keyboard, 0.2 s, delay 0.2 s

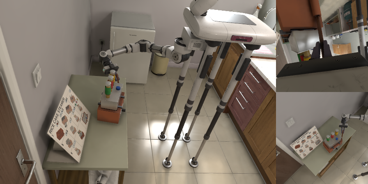R -45 936 1297, 58 39 -72, 78 0 63, 12. Base. Camera 1113, 8 62 78, 99 -12 0

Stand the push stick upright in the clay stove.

> d9 r2 s10 i5 j4 x4
